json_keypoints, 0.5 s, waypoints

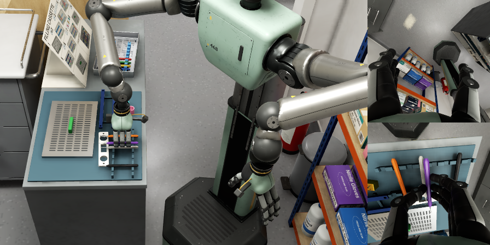R 429 -196 71, 8 9 -99, 61 78 12, 6, tips 0 -12 144, 23 11 146, 0 11 146, -23 11 147. L 422 400 350, 0 0 -100, 0 -100 0, 126, tips 0 76 145, 23 -74 147, 0 -74 147, -23 -74 147. Base. Camera 1143 795 1487, -50 -47 -73, -74 67 6
{"right": {"points": [419.5, -206.9, 190.4, 421.6, -205.7, 69.7, 437.3, -185.7, 72.9], "thumb": [0.0, -12.5, 144.1], "index": [23.0, 10.8, 146.4], "middle": [0.0, 10.8, 146.1], "ring": [-23.0, 10.6, 146.6]}, "left": {"points": [422.2, 399.8, 470.0, 421.9, 326.5, 350.2, 421.9, 472.6, 349.9], "thumb": [0.0, 75.7, 144.9], "index": [23.0, -74.1, 146.5], "middle": [0.0, -74.1, 146.5], "ring": [-23.0, -74.1, 146.5]}, "base": [0.0, 0.0, 0.000]}

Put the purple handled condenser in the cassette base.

{"right": {"points": [311.8, -357.1, 194.1, 315.0, -354.1, 73.8, 327.8, -338.8, 76.1], "thumb": [0.0, -2.9, 139.9], "index": [23.0, 5.3, 144.5], "middle": [0.0, 5.9, 144.2], "ring": [-23.0, 5.1, 144.7]}, "left": {"points": [421.4, 398.3, 470.7, 421.3, 325.1, 350.7, 421.3, 471.2, 350.6]}}
